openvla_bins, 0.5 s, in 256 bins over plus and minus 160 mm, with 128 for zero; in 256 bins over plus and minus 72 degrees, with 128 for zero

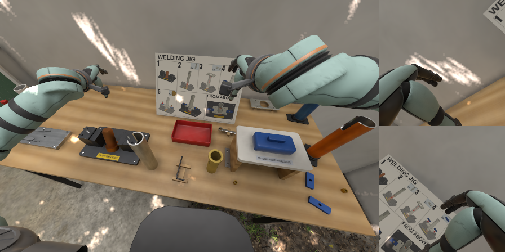R 120 -123 367, -9 22 97, 8 -97 23, 77, tips 13 -5 104, 18 84 105, 3 85 105. L -333 -167 512, -7 17 98, 16 97 -16, 81, tips 13 10 103, 18 -89 104, 3 -89 105. Base. Head 5 45. Camera 1354, -1 -61 -79

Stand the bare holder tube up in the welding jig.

36 170 109 119 123 130 245 128 128 128 128 128 128 128 128 128 127 128 128 128 128 128 255 128 128 128 128 128 128 128 128 128 128 128 128 128 128
